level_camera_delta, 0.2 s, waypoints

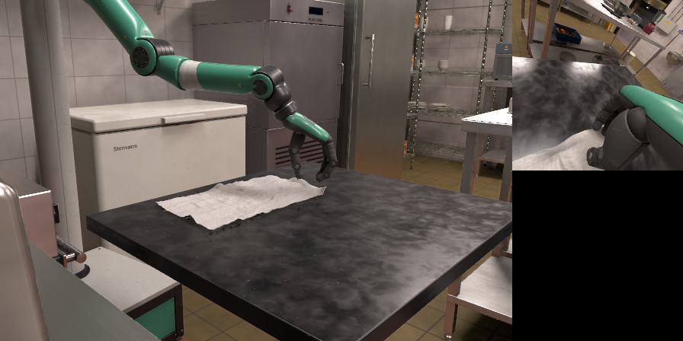R 145 304 1174, -4 100 0, 99 4 -10, 33, tips 21 31 153, 30 84 155, 6 85 155. Camera 1116, 0 25 97, 100 0 0

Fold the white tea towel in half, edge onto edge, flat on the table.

R498499503500494500499t500500499i500500500m500500500
